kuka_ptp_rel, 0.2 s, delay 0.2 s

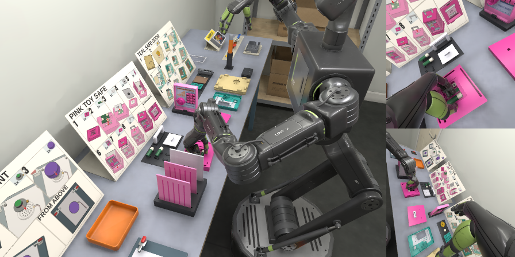R joints 81 87 -29 129 -71 95 -155, 301 -306 383, 1 1 -100, 92 39 1, 96, tips 15 -12 123, 21 106 124, 4 106 125, -13 107 122, -28 104 102. L joints 73 32 -92 105 60 -74 66, 427 63 32, -36 2 -93, -91 20 36, 19, tips 15 -30 124, 23 -64 126, 7 -63 125, -10 -41 62, -21 -39 56. Torso joints 417. Base. Camera 397 938 880, 5 -77 -64, -100 -7 -1

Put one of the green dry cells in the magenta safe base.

R: PTP_REL {A1 0.00, A2 0.07, A3 0.01, A4 0.01, A5 0.04, A6 -0.03, A7 -0.03}
L: PTP_REL {A1 1.16, A2 -0.93, A3 -0.12, A4 1.14, A5 -0.02, A6 -2.75, A7 1.41}
L: SET_middle({middle_x -1.1, middle_y -0.9, middle_z -0.3})
L: SET_ring({ring_x 0.0, ring_y 0.0, ring_z 1.0})
